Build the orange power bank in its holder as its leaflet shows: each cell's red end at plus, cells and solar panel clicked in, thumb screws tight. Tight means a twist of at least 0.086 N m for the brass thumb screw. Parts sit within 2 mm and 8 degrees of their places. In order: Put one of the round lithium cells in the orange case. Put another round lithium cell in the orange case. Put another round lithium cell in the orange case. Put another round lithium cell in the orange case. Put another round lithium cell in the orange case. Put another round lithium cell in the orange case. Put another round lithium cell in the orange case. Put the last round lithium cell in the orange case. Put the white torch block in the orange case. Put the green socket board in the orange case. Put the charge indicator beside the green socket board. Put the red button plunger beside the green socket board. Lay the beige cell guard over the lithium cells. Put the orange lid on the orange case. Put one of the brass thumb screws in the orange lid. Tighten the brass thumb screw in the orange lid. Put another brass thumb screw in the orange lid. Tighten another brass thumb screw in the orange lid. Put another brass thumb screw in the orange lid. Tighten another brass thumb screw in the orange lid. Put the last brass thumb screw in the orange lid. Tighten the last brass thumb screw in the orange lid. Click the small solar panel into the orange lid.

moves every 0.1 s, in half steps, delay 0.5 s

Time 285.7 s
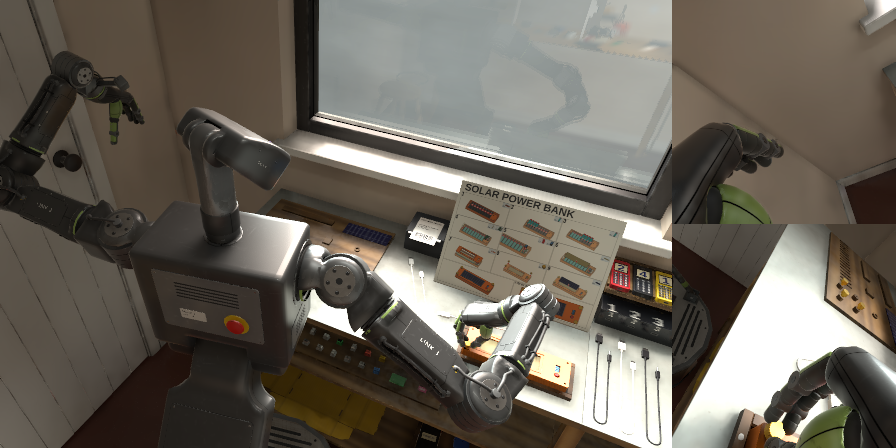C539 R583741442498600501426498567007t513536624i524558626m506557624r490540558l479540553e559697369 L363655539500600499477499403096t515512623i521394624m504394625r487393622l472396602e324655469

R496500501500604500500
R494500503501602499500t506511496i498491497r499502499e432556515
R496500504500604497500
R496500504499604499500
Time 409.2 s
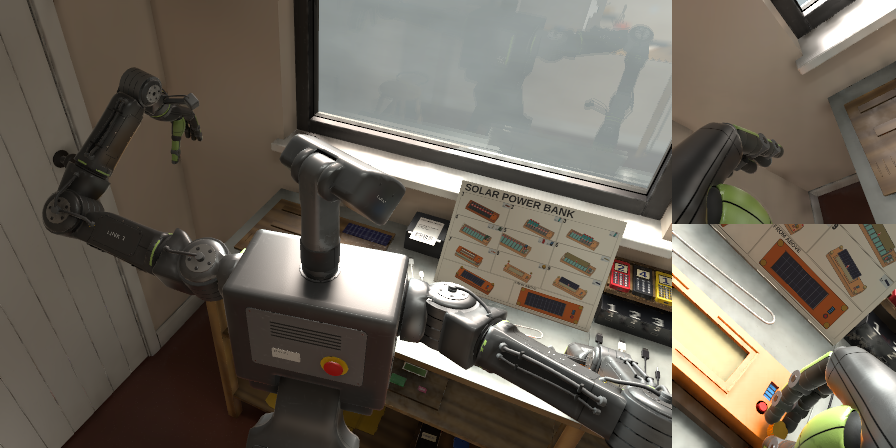C539 R634741415503600499538500593008t515535624i524557625m506559625r490543556l478542551e601654334 L406655518500600499477499403096t515512623i521394624m504394625r487393622l472396602e368654448

R503494508500596500500
R503494508500600500500e550560560
R503494508500600500500t502512496i499497499e570532580
R503496508500602500500e593478600
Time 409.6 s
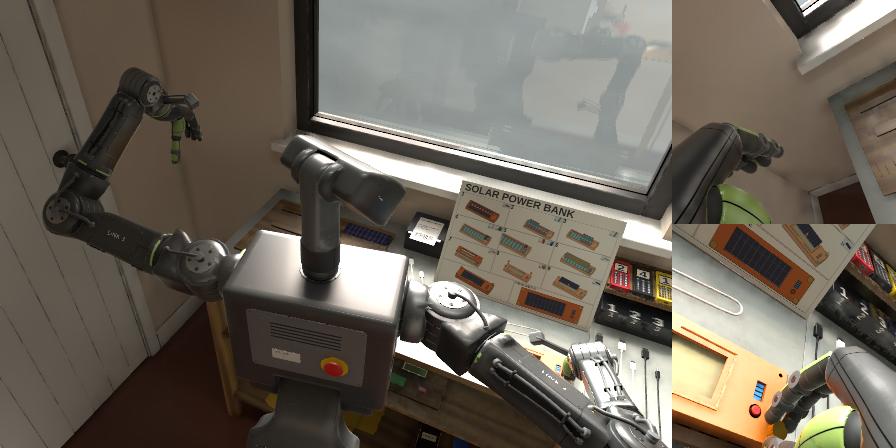C539 R634741415503600499567499574007t515535624i524557625m506559625r490543556l478542551e597669330 L406655518500600499477499403096t515512623i521394624m504394625r487393622l472396602e368654448

R503496508500600500500e600428615
R503498508499600501500e587414622
R503498508499602501500e565430617
R502498510499598501500t504512496m499494497e543452599
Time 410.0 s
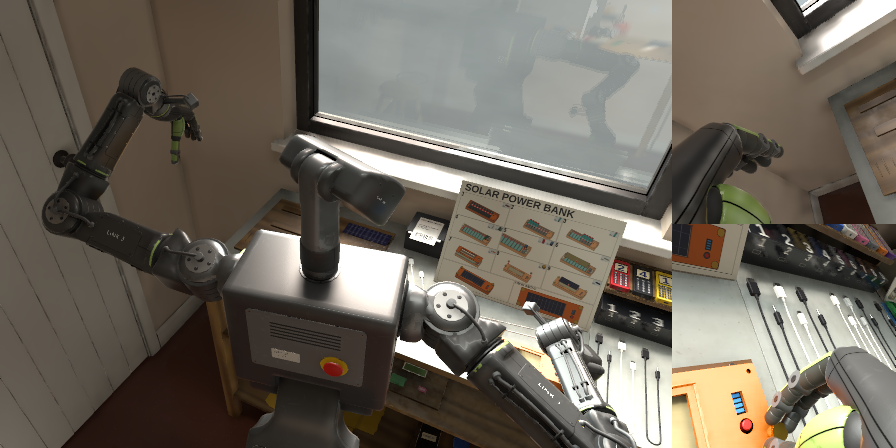C539 R634741416502600498599499512007t514535625i524556624m507559625r490543556l478542551e605683341 L406655518500600499477499403096t515512623i521394624m504394625r487393622l472396602e368654448

R502498510500568500500e523472562
R500500508e510490530
R500500506500506503500t504509498m500491497e503496508
Rt501507498i499496499e501498504
